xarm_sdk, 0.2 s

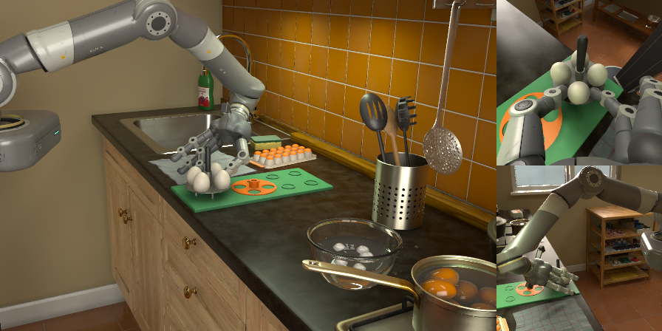R 555 147 61, -31 -71 -63, -92 40 0, 37, tips 0 -32 175, 30 111 168, 0 28 177, -30 111 168. Base. Camera 584 -1237 514, 4 95 -30, 100 -4 1
arm.set_servo_cartesian([554.6, 146.7, 61.0, 179.7, -50.9, -113.4])
arm.set_gripper_position(207)
arm.move_thumb(0.0, -32.0, 175.3)
arm.move_index(30.3, 110.7, 168.1)
arm.move_middle(0.0, 28.4, 177.4)
arm.move_ring(-30.3, 111.2, 167.7)
base.move(0.0, 0.0, 0.0)

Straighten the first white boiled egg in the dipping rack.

arm.set_servo_cartesian([553.3, 144.5, 64.0, 179.3, -44.2, -113.1])
arm.set_gripper_position(125)
arm.move_thumb(0.0, -24.7, 173.5)
arm.move_index(30.3, 102.7, 173.1)
arm.move_middle(0.0, 17.3, 174.3)
arm.move_ring(-30.3, 103.2, 172.7)
base.move(0.2, 0.0, 0.0)
